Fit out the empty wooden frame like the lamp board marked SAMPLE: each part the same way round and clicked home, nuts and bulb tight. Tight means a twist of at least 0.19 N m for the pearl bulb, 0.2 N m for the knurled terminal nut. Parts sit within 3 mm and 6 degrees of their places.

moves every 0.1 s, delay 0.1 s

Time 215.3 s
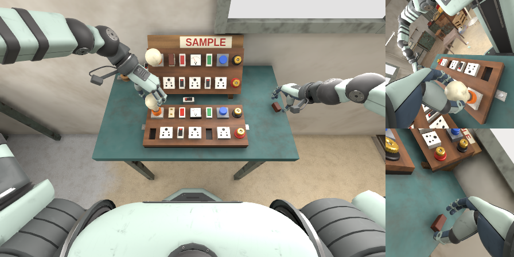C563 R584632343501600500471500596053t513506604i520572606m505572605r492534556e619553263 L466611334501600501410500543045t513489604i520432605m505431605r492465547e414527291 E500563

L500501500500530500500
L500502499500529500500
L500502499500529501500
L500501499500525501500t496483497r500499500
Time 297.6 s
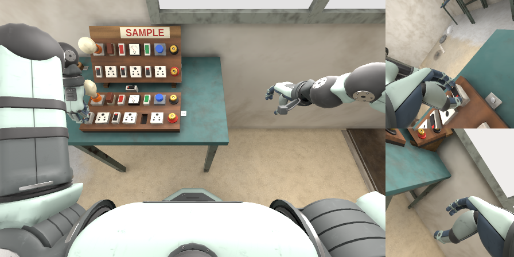C563 R568617331501600500483501599049t512508604i520570605m505570605r492534555e618548261 L403627330500600501503499600025t513480605i520442605m505443603r492466555e432547308 E500563

L501516500
Lm500497504
Lt500498499
L500516501m500496505
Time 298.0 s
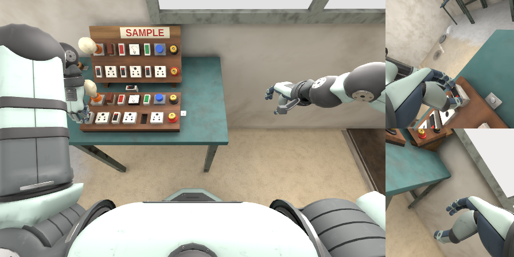C563 R568617332501600500483501599049t512508604i520570605m505570605r492534555e618548262 L402627330500600502503498600026t513481604i520442605m505443603r492466555e432547309 E500563

Lt500497500
Lm500495505
L500516501500499499500t500496500m500494506
L500516501499499498500
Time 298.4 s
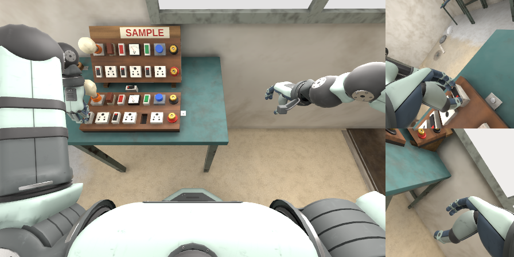C563 R568617332501600500483501599049t512508604i520570605m505570605r492534555e617548262 L402627330500600501503499600026t513481604i520442605m505443603r492466555e431547309 E500563

L499517502498499496500t500496500
L499517502497500496500m499493506
L499517502497499496500t500496500
Lt500496500m500493506
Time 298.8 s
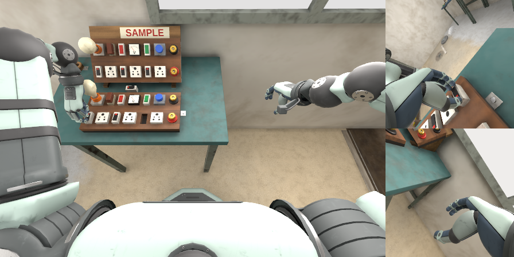C563 R568617332501600500483501599049t512508604i520570605m505570605r492534555e617548262 L402627331503600498503502600025t513480604i520442605m505443604r492466555e426548308 E500563

hold
L500518500
Lm500493505
hold
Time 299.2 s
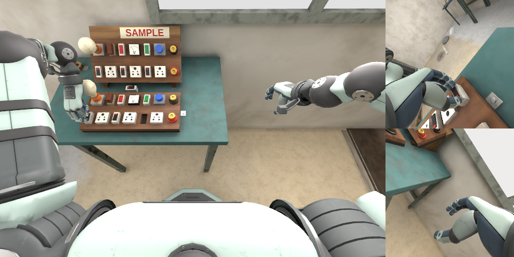C563 R568617332501600500483501599049t512508604i520570605m505570605r492534555e617548262 L402627331504600497502503600025t512479605i520442605m505442605r492466555e423548307 E500563

L499519501499500498500
L499519501498500497500m500492505
L498519501497499496500
L498520501497499496500
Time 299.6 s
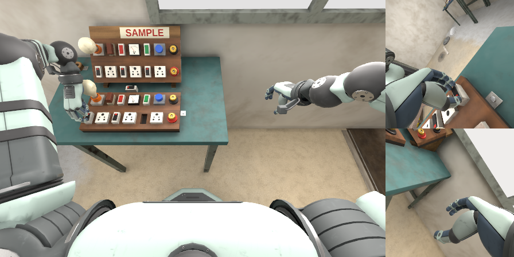C563 R568617332501600500483501599049t512508604i520570605m505570605r492534555e617548262 L402627331506600495503505600024t512478604i520442605m505441606r492466555e420549307 E500563

Lt501499500
Lt501500501m501495504
Lt501501501
Lt501502501m501496503
L499518498t501503501
L500509498501499501500m501497503
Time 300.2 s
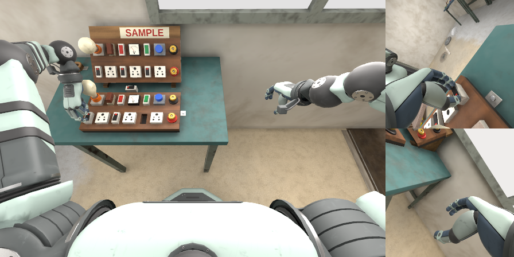C563 R568617332501600500483501599049t512508604i520570605m505570605r492534555e617548262 L401627332509599493503507600023t512476604i520442605m505440606r492466555e417551306 E500563

L500501497503500503500t501504501m501497503
L501500497504500504500m501497503e527489506
L502499496505500505500m501497502
L501499496505500505500
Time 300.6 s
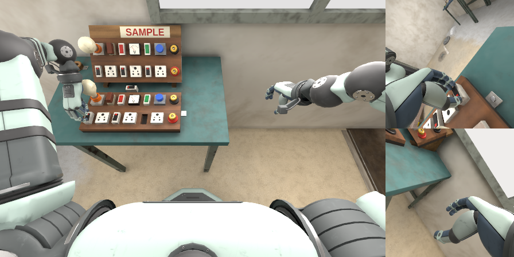C563 R569617331501600499483501599049t512508604i520570605m505570605r492534555e619547260 L403626330506600496502504600025t513479605i520442605m505441607r492466555e424546305 E500563

L500500497504500503500t500500499
Lm499502497
Lm499503497
Lm499503497
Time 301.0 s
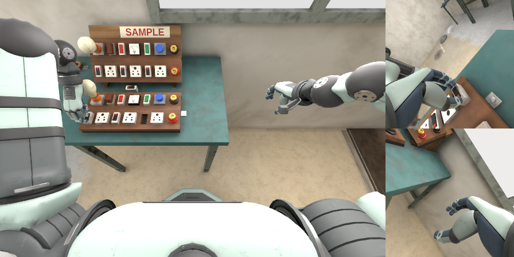C563 R569616331501600499483501599049t512508604i520570605m505570605r492534555e619548260 L403625330501600501502499600027t513480604i520442605m506439608r492466555e432545306 E500563

hold
L500500499501500501500t499502500i500497500m500498499
L500500498502500502500t499506500i500494500m500494500
L501500497503500502500t500509500i500491500m500491500
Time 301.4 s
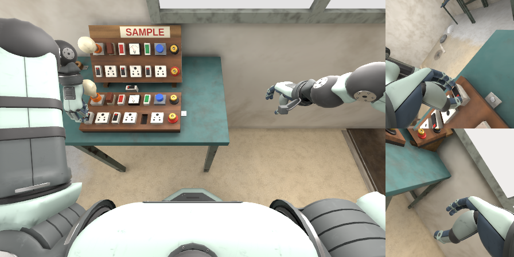C563 R569616331501600499483501599049t512508604i520570605m505570605r492534555e619548260 L403626330500600502502498600028t513481604i520440605m505441605r492466555e434544307 E500563

L501500497504500502500t500511500i500490500m500489500
L501500497504500503500t500510500i500490500m500490500
L500500497503499503500
L500499498503500502500
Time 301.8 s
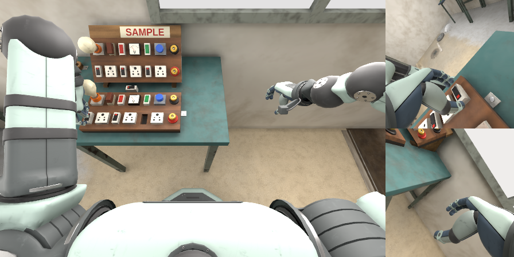C563 R569617331501600499483501599049t512508604i520570605m505570605r492534555e619548260 L404626329496600507502493600051t512492604i520428605m505428605r492466555e442544307 E500563

L500499498503500502500
L500500498503500502500
L500502498
L500503499
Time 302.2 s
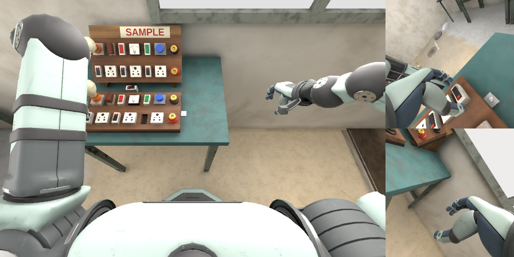C563 R569617331501600499483501599049t512508604i520570605m505570605r492534555e619548260 L404625329494599511502489599055t512494604i520426605m505427605r492466555e445544307 E500563

L499505499
L499507499
L499507499
L500506499
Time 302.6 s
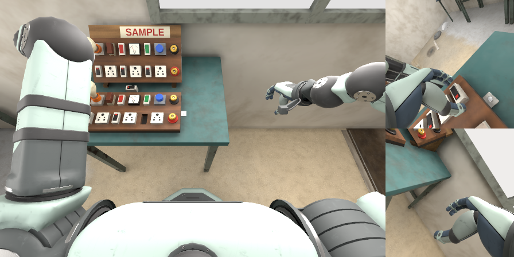C563 R569617331501600499483501599049t512508604i520570605m505570605r492534555e619548260 L404628329494599511502489599055t512494604i520426605m505427605r492466555e446546308 E500563

L500505498
L500503498
hold
hold
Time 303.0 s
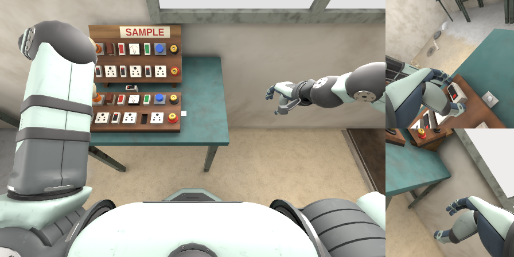C563 R569617331501600499483501599049t512508604i520570605m505570605r492534555e619548260 L404630329494599511502489599055t512494604i520426605m505427605r492466555e446547308 E500563

Lt500497500i500503500m500502500
Lt500493500i500506500m500505500
hold
Lt500494500i500506500m500505500
Lt500496500i500505500m500505500
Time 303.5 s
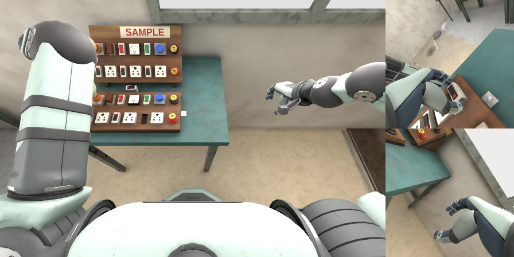C563 R569617331501600499483501599049t512508604i520570605m505570605r492534555e619548260 L404630329494599511502489599045t513489604i520432605m505431605r492466555e446547308 E500563

Lt500501500i500505500m500505500
Li500499500m500505500
Lt501490499i499504500m500504499r500500499
Lt502479497i499509499m500508498r500500497
Lt502471493i499514498m500513496
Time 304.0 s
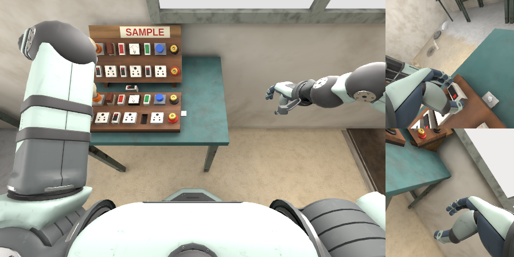C563 R569617331501600499483501599049t512508604i520570605m505570605r492534555e619548260 L404630329494599511502489599040t513488604i520435605m505435605r492466555e446547309 E500563

Li499514497
Lt502472492i499516497m499516495r500500498
L499500499r500500498
L499500500498500498500r500500498
L499499500496500497500
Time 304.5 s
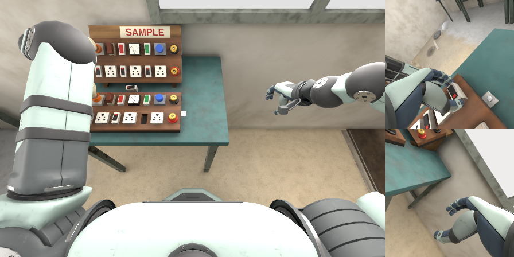C563 R568617331501600499483501599049t512508604i520570605m505570605r492534555e618548260 L403630329495599510502490599038t513486604i520435605m505435605r492466551e444547309 E500563

L499499500495500496500r500500498
L498498501495501496500
L498497500496501497500
L499498500497500498500t502472492r500499498
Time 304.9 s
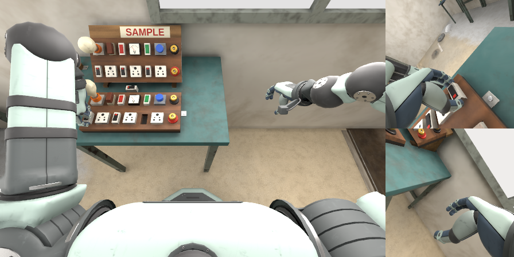C563 R569617331501600499483501599049t512508604i520570605m505570605r492534555e619548260 L403629329500600503503497600038t513486604i520435605m505435605r492466549e436547308 E500563

hold
L500498499
hold
Lr500499499
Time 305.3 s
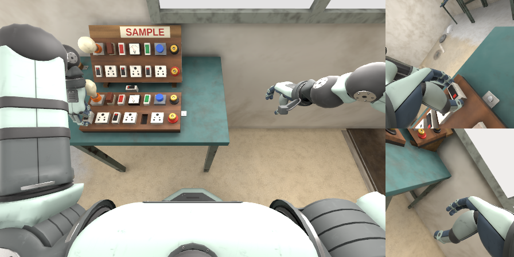C563 R569617331501600499483501599049t512508604i520570605m505570605r492534555e619548260 L403629330500600502502498600038t513486604i520435605m505435605r492465547e433547308 E500563

L500499499500499500500t503467489i498518495m500517494
L500500498500495501500t504461484i498522494m500521492
L500502498501491501500t504460484
L501504498500491501500
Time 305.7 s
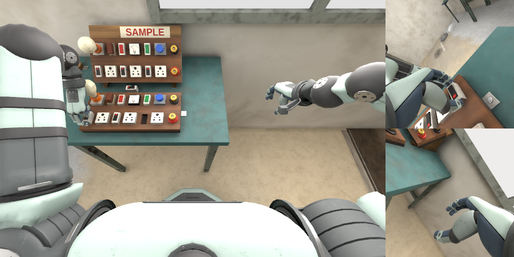C563 R569617331501600499483501599049t512508604i520570605m505570605r492534555e619548260 L403629330500600502498498600037t512486604i520436605m506435605r492464546e432547307 E500563

L501506498500493500500
L500508499500496500500
L500509499t507459483
L501511498
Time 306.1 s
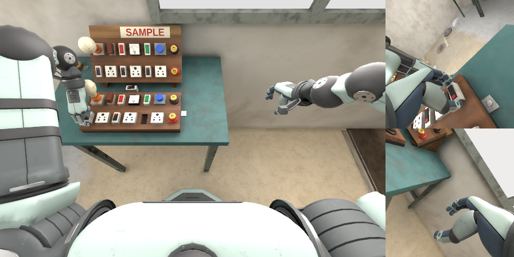C563 R568617331501600500483501599049t512508604i520570605m505570605r492534555e618548261 L403630330498600502489498599037t510486604i521437605m507435605r492464546e428547307 E500563

L501513498
L500514499
L500515499
hold
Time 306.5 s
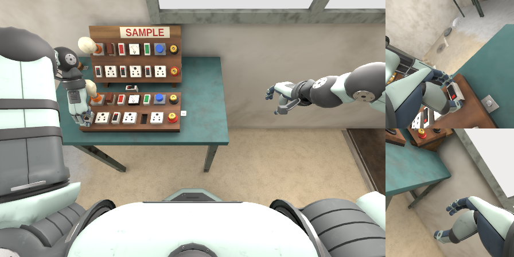C563 R568617331501600500483501599049t512508604i520570605m505570605r492534555e618548261 L402631331498600502489498599037t510486604i521437605m507436604r492464546e428548308 E500563

hold
L500514499500501499500t508457481i497521494m498521493
L501515499500504499500t508455480i497522494m498522493
L501516499499505499500
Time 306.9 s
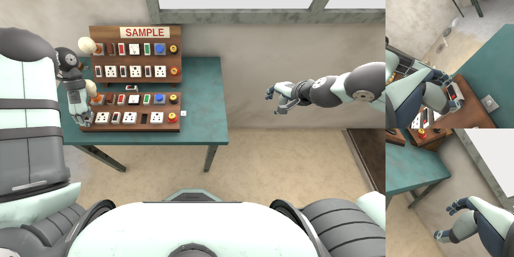C563 R568617332501600500483501599049t512508604i520570605m505570605r492534555e618548262 L403632330498600503492497600037t510486604i521437605m506436604r492464546e429549308 E500563

L500514499499506499500m498522492
L500515499499506499500
L500515499499505499500
hold
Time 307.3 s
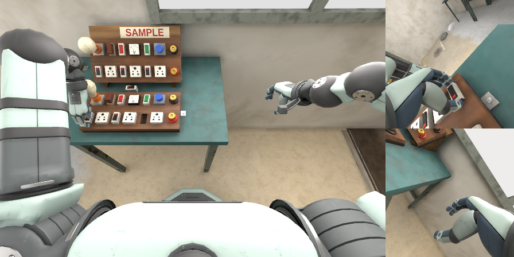C563 R568617332501600500483501599049t512508604i520570605m505570605r492534555e617548262 L402632331499600502500498600037t512487604i520437605m505437604r492464546e432550309 E500563

hold
L499507500499501498500t503463487i498517496m500516495
L499500500499502498500t501487498i499506499m500506499
L499499500t500501500i500501500m500501500
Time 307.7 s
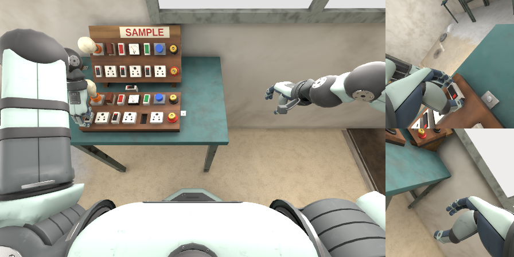C563 R568617331501600499483501599049t512508604i520570605m505570605r492534555e618547261 L403631330500600502501498600038t513486604i520436605m505436605r492464546e432549309 E500563

Li500501500m500500499
Lt500501500i500501500
L499498499t500501500i500501500m500500499
L501491499500493499500t500503500i500499500m500499500
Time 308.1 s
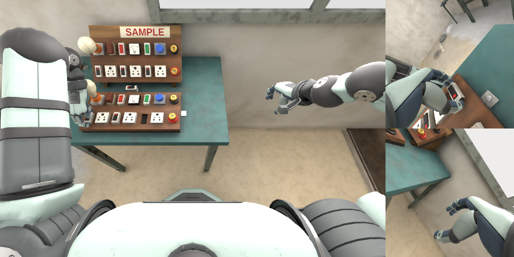C563 R569616331501600499483501599049t512508604i520570605m505570605r492534555e619548260 L403631330500600501502499600042t513488604i520434605m505434604r492464546e433549308 E500563

L503484499500484499500t500507500i500494500m500494501r500501503
L506484499500473500500t500508500i500490500m500490501r500502505
L508489498499465500500t500507500i500490500m500490500r500502507
L509492499500462499500i500495500m500495500
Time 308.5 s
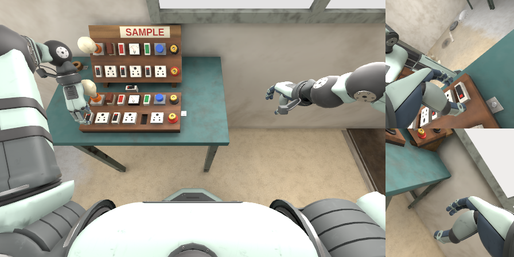C563 R569617331501600499483501599049t512508604i520570605m505570605r492534555e619548260 L405625330500600501465499594059t513496604i520424605m505424605r492466551e419542302 E500563

L509493500500461500500t500501500i500499500m500499500r500500504
L509494502500461500500i500501500m500502500
L510495502500461500500
L510496503500461500500i500501500m500501500
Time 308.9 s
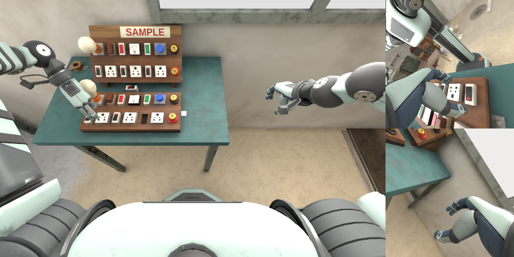C563 R569617331501600499483501599049t512508604i520570605m505570605r492534555e619548260 L409622331500600502424499565061t513497604i520423605m505424605r492466555e410539295 E500563

L509496504500461500500
L509497504500461499500
L509497505501461500500e490483479
L509498506501461500500e493483480
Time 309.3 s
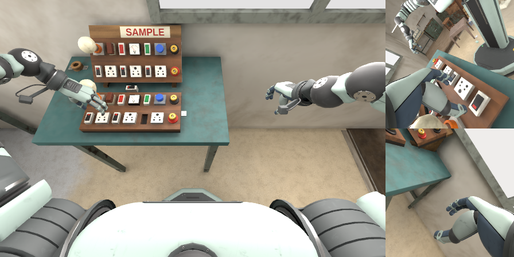C563 R569617331501600499483501599049t512508604i520570605m505570605r492534555e619548260 L413621333500600501401500512060t512497604i520424605m505424605r492466555e404532287 E500563

L510497506500461500500
L510498507500461500500
L509498509500461500500
L509498509500461500500
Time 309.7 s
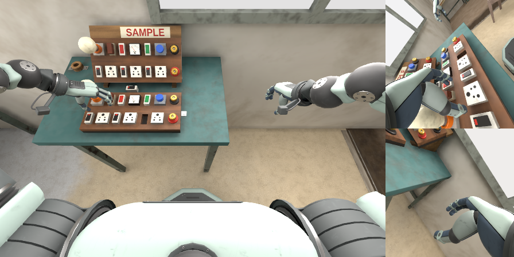C563 R569617331501600499483501599049t512508604i520570605m505570605r492534555e619548260 L417621336500600501411500455060t513497604i520424605m505424605r492466555e403525279 E500563

L510498510501461500500
L510499511501461500500
L509499511500461500500
L509499512500461500500
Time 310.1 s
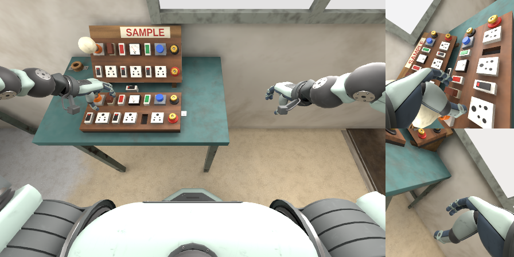C563 R569617331501600499483501599049t512508604i520570605m505570605r492534555e619548261 L421620341500600501450501413060t513497604i520424605m505424605r492466555e406519276 E500563

L510500513500461500500
L510500514500460500500
L510500515500460500500
L510500516501460500500
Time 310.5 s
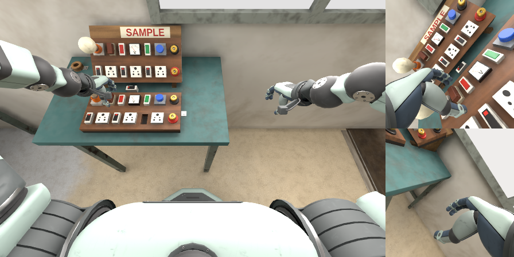C563 R569617331501600499483501599049t512508604i520570605m505570605r492534555e619548260 L425620347500600501506501400060t513497604i520424605m505424605r492466555e420515281 E500563

L509501516500461500500
L508502516500460500500
L508503517500460500500
L509503518501460500500
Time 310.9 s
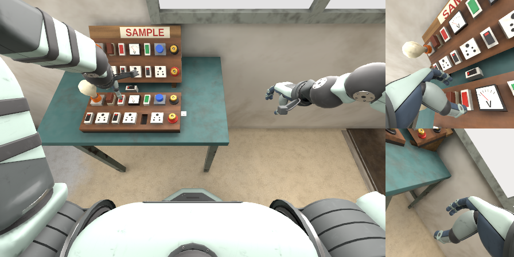C563 R568617331501600499483501599049t512508604i520570605m505570605r492534555e618548260 L430621355500600500565500424060t513497604i520424605m505424605r492466555e445519292 E500563

L509504518501460500500
L508505519500460500500
L507506519500461500500
L506509517500466500500
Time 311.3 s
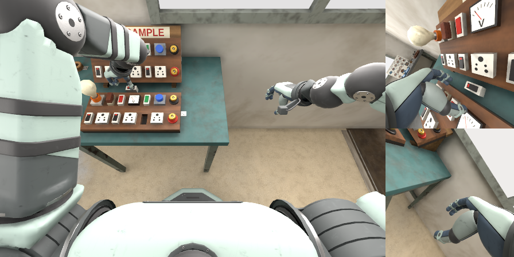C563 R568617331501600499483501599049t512508604i520570605m505570605r492534555e618548260 L434623362501600500594500467060t513497604i520424605m505424605r492466555e454528299 E500563

L505510514500473500500
L504511508500484500500
L502510503501493500500
L499505500
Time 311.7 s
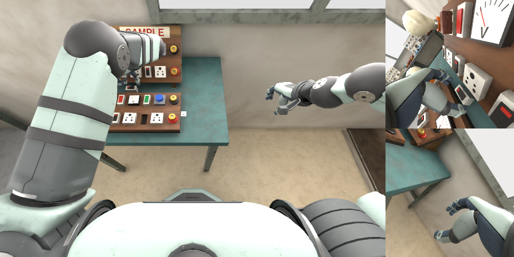C563 R568617331501600499483501599049t512508604i520570605m505570605r492534555e618548260 L436628367501600500600499500060t513497604i520424605m505424605r492466555e461545306 E500563

L498501499
hold
hold
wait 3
L498499499
